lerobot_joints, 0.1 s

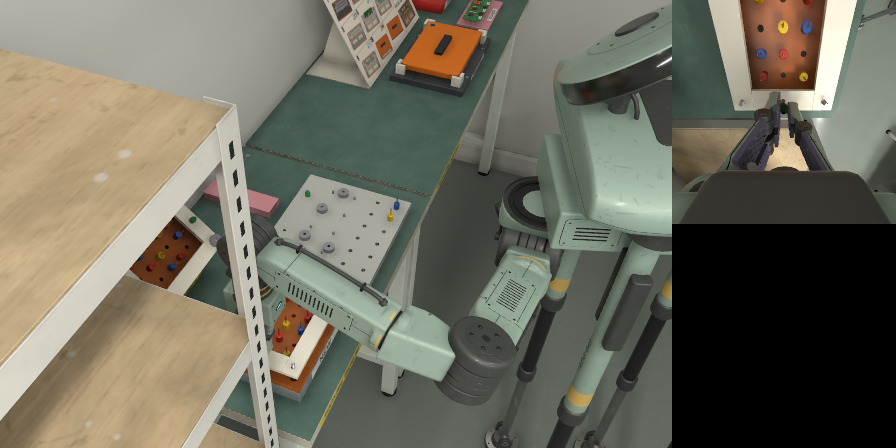R joints -73 104 77 96 -106 -101 83, 690 196 97, 0 0 -100, -94 33 0, 9. Torso joints 570. Base. Camera 501 899 1094, 6 -71 -71, -100 -8 0
{"j1.pos": -73.0, "j2.pos": 104.2, "j3.pos": 77.1, "j4.pos": 96.4, "j5.pos": -105.7, "j6.pos": -101.1, "j7.pos": 82.5, "grip.pos": 7, "t1.pos": 569.6, "forward.pos": 0.0, "left.pos": 0.0, "turn_left.pos": 0.0}

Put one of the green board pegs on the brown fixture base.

{"j1.pos": -73.0, "j2.pos": 104.0, "j3.pos": 77.2, "j4.pos": 96.8, "j5.pos": -105.5, "j6.pos": -100.9, "j7.pos": 82.3, "grip.pos": 0, "t1.pos": 569.6, "forward.pos": -0.1, "left.pos": 0.0, "turn_left.pos": 0.0}
